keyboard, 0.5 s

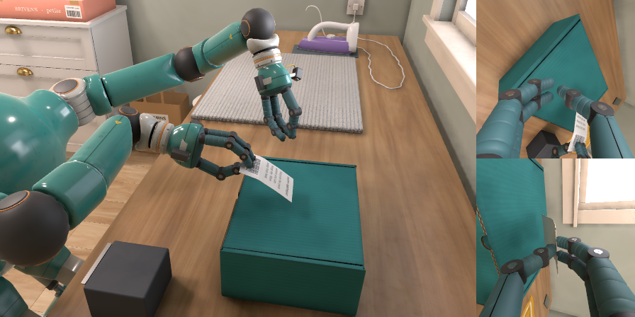R 12 417 659, 96 25 -16, 24 -97 -4, 0, tips 0 -6 145, 12 7 146, -12 7 146. L 107 427 798, 28 86 -42, 49 -50 -71, 3, tips 0 11 145, 12 -10 146, -12 -10 146. Base. Camera 1382, 0 53 85, 100 0 0

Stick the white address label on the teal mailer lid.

B 39 0 0.0
